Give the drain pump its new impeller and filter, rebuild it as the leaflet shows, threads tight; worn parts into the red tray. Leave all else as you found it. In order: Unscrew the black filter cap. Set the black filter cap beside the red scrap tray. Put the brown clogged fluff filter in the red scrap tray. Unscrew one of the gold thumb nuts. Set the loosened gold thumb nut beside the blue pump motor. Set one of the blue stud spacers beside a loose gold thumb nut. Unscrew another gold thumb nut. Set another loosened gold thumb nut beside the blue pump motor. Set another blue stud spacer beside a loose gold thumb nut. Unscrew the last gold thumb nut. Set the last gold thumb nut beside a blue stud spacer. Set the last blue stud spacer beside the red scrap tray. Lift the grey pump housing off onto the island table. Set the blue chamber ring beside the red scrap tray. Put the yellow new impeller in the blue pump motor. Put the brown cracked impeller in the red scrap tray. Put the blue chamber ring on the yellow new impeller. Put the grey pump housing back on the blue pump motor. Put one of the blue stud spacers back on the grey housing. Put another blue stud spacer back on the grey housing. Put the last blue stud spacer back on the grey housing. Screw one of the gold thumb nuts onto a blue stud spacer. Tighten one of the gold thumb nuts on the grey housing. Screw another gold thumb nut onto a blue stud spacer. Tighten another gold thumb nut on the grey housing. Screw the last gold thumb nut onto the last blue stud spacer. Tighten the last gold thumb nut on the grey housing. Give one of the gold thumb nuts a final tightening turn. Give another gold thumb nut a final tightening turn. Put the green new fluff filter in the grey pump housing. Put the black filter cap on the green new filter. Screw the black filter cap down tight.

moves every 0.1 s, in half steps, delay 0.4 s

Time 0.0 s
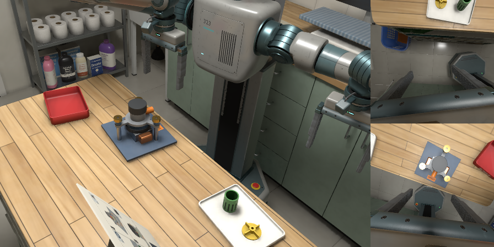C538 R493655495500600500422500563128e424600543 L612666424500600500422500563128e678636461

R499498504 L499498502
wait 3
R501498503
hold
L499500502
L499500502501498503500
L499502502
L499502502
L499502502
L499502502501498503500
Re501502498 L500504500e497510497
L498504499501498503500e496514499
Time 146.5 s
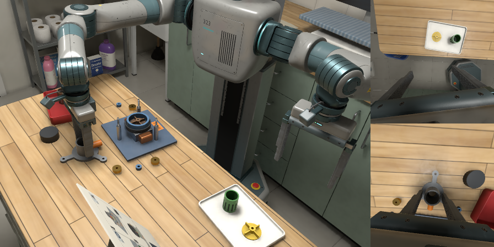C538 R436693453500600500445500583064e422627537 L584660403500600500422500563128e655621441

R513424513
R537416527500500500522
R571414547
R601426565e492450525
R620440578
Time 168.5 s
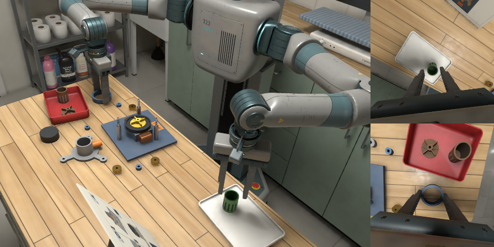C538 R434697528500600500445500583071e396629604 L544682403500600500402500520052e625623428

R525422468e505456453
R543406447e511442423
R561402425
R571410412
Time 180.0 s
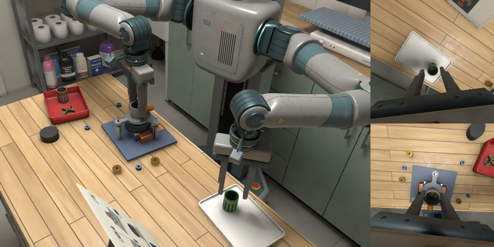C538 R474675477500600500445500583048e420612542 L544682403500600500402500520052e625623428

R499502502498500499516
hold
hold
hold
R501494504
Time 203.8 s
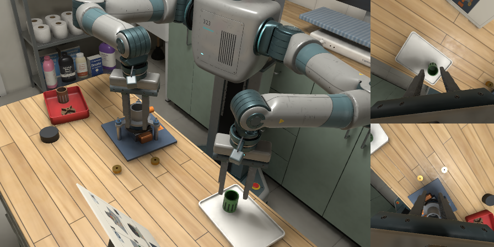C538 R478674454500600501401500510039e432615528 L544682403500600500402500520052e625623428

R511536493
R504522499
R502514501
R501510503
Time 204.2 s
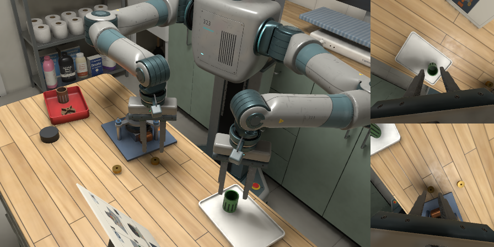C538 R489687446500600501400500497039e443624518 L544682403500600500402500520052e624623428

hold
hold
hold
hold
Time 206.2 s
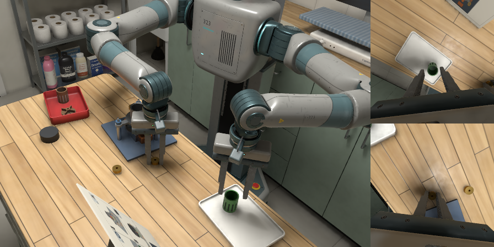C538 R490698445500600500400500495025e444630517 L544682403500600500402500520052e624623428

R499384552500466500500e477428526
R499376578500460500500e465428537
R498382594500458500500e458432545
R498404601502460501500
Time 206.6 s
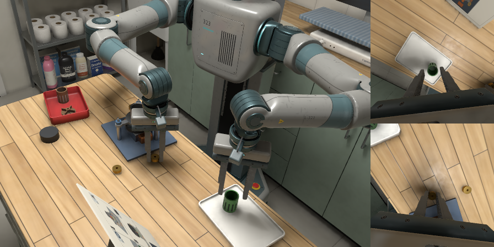C538 R490693445500600500401500490025e444629517 L544682403500600501402500520052e624623428

R496428594502466501500
R498458575503476499500
R498480552
R500494532
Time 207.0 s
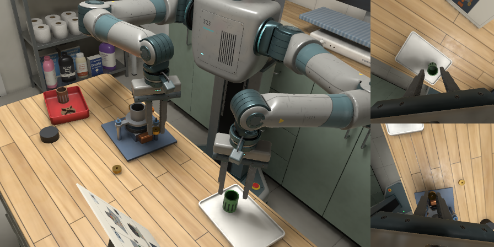C538 R490674457500600498405499469025e438617523 L544682403500600500402500520052e624623428

hold
hold
hold
hold
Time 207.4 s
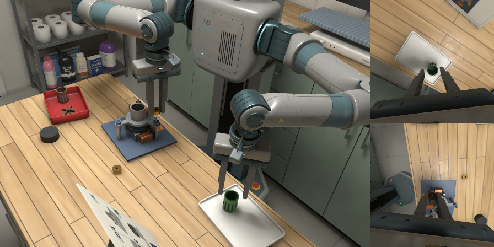C538 R489667468500600499410500456025e432612529 L544682403500600500402500520052e624623428

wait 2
R499512502
R499526502
R499540502501500503500
R499542504
R499534504
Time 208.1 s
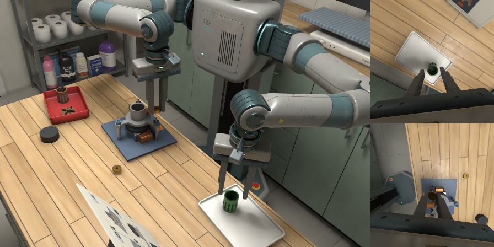C538 R489667469500600500410500456025e431612530 L544682403500600500402500520052e624623428

R501524504498508499500
R499512502498546499500
R499506502498592499500
R499502504500630500500e504482501
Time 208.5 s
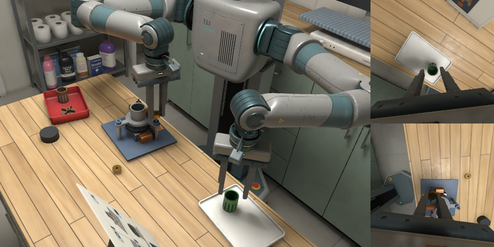C538 R489673469500600500410500456025e431616529 L544682403500600500402500520052e624623428

R499502504500646500500
R499502504500652500500
R499502504500652500500
R499502504500652500500e503476505
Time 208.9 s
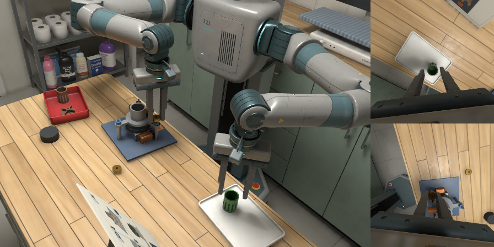C538 R489675469500600500403500475025e430617530 L544682403500600500402500520052e624623428

R499502504500652500500
R499502504500652500500
R499502504500652500500
R499504504500652500500e508472503
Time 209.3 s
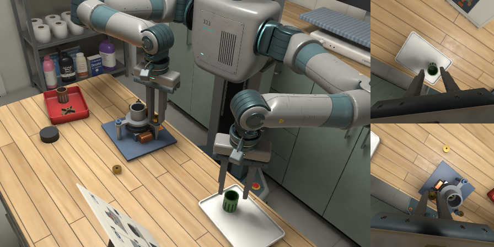C538 R489676469500600500416500554025e431613530 L544682403500600500402500520052e624623428

R499504504500652500500
R499504504500652500500
R499504504500652500500
R499504504500652500500e511466504
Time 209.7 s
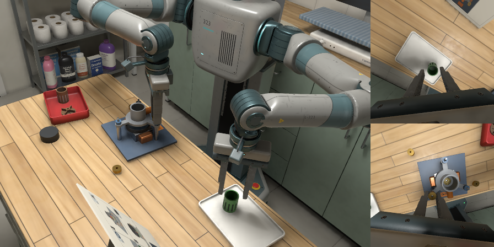C538 R489676469500600501485499599025e431608531 L544682403500600500402500520052e624623428

R501504504500654500500
R501504504500654500500
R501504504500652500500
R499504504500652500500
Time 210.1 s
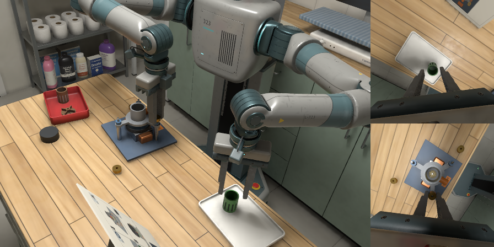C538 R489676469500600500565499576025e432603532 L544682403500600500402500520052e624623428

R499504504500652500500e522458503
R499504504500652500500
R499504504500652500500
R499504504500652500500
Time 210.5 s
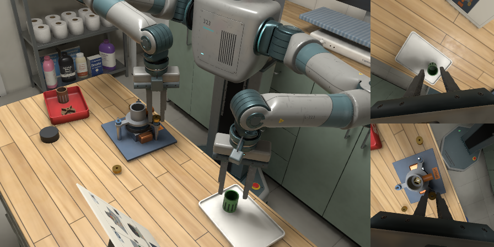C538 R489676469501600500600499501025e434596533 L544682403500600500402500520052e624623428

R499504504500652500500
R499504504502652501500
R499504504502646501500
R499504504502606501500
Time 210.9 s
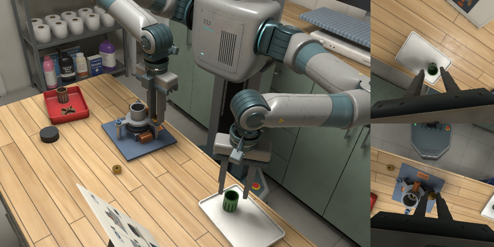C538 R489676469501600500567499425025e437589535 L544682403500600500402500520052e624623428

R499504504500560500500
hold
hold
hold
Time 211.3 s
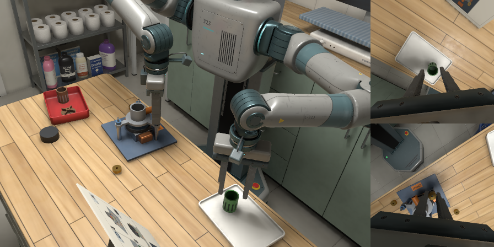C538 R489676469500600499488499401025e442581536 L544682403500600500402500520052e624623428

hold
R499504504502500501510
hold
hold
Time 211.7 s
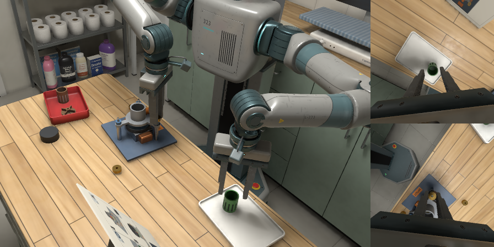C538 R489676469500600499463499407025e444579536 L544682403500600500402500520052e624623428

hold
R501496504498474499500
R501496503498428499500
R499496502500384500500e473540493
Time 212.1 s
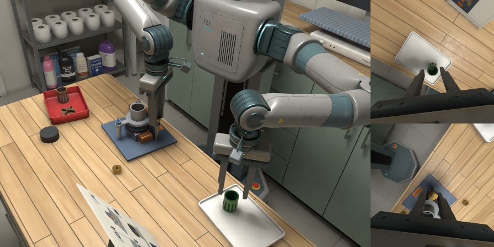C538 R489676469500600500463500407035e445579536 L544682403500600500402500520052e624623428

R499498502500360500500
R499498502500352500500
R499498502500348500500
R499498504500348500500
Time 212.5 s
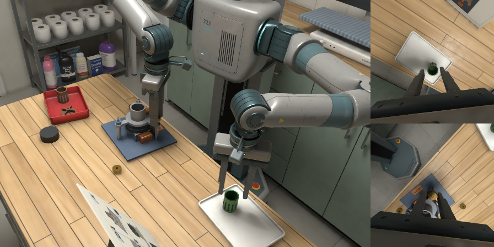C538 R489676469500600500483500401035e443580536 L544682403500600500402500520052e624623428

R499498502500348500500
R499498504500348500500e482546492
R499498502500348500500
R499498502500346500500
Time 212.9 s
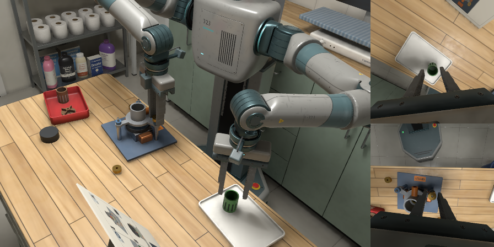C538 R489676469500600500562500421035e438588535 L544682403500600500402500520052e624623428

R501498503500346500500
R501500504500348500500
R501500504500348500500e490538492
R501500504500348500500
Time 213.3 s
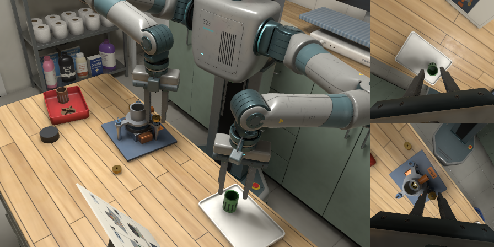C538 R489676469500600500600500496035e435595533 L544682403500600500402500520052e624623428

R499498502500348500500
R499498502500348500500
R499498502500348500500
R499498502500346500500e496532492
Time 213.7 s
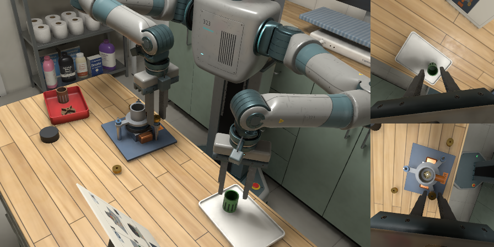C538 R489676469500600500568500573035e433602532 L544682403500600500402500520052e624623428

R499498504502346501500
R499498504500348500500
R501498504500348500500
R501500503500374500465
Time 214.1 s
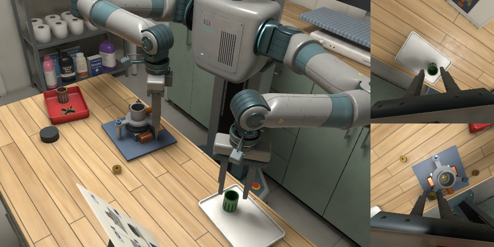C538 R489676469500600500489500599035e431608531 L544682403500600500402500520052e624623428

R499500502500418500500
hold
hold
R499498502499524502500
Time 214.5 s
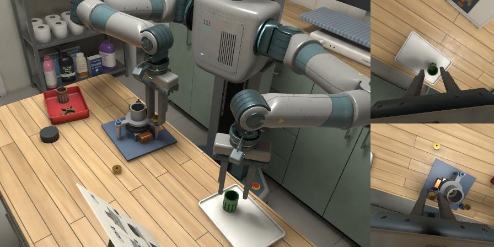C538 R489676469500600500417500556035e430613531 L544682403500600500402500520052e624623428

R499500502499572502500e504484499
R499500502500614500500
R499500502500640500500
R499500502500648500500
